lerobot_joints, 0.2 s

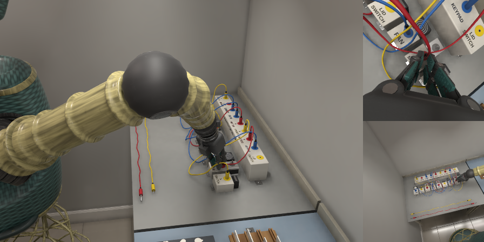R joints 139 41 27 122 -92 -35 47, 705 -224 72, 38 13 -91, 40 -92 4, 12. Torso joints 584. Base. Camera 175 -1055 810, 36 78 -51, 91 -41 1
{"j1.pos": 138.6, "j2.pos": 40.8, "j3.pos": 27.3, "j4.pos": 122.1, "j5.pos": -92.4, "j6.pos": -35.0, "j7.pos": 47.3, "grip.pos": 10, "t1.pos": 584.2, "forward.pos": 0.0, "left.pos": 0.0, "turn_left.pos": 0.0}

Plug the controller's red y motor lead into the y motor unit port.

{"j1.pos": 137.2, "j2.pos": 40.4, "j3.pos": 27.3, "j4.pos": 121.5, "j5.pos": -92.1, "j6.pos": -35.0, "j7.pos": 46.9, "grip.pos": 0, "t1.pos": 582.9, "forward.pos": 0.1, "left.pos": 0.0, "turn_left.pos": 0.0}
